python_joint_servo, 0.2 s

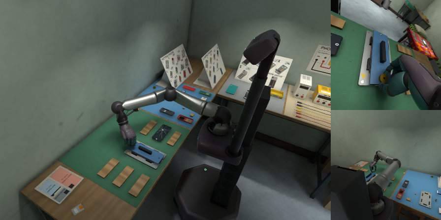R joints 5 85 88 58 -49 95 -95, 515 291 48, 1 -1 -100, -86 50 -1, 12, tips 15 27 125, 15 66 125, 7 43 74, -10 40 66, -22 39 59. Torso joints 611. Base. Camera 15 1042 1012, 29 -73 -62, -91 -40 5
arm.servo_j([0.093, 1.491, 1.542, 1.021, -0.856, 1.656, -1.652])
arm.gripper.move(0.012)
arm.move_thumb(0.015, 0.027, 0.125)
arm.move_index(0.015, 0.066, 0.125)
arm.move_middle(0.007, 0.043, 0.074)
arm.move_ring(-0.010, 0.040, 0.066)
arm.move_little(-0.022, 0.039, 0.059)
torso.move(0.611)
base.move(0.000, 0.000, 0.000)

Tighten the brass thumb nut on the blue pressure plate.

arm.servo_j([0.298, 1.456, 1.524, 1.318, -0.883, 1.238, -1.122])
arm.gripper.move(0.000)
arm.move_thumb(0.015, 0.036, 0.123)
arm.move_index(0.016, 0.060, 0.124)
arm.move_middle(0.007, 0.043, 0.073)
arm.move_ring(-0.010, 0.040, 0.065)
arm.move_little(-0.021, 0.039, 0.059)
torso.move(0.610)
